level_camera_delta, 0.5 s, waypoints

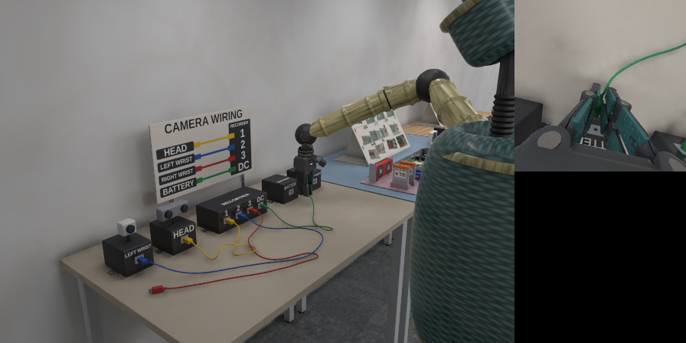R 176 607 1668, -2 100 0, -68 -1 -74, 12. Base. Camera 1485, -1 30 95, 100 3 0

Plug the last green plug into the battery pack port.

R479503505500500500488 B500500500
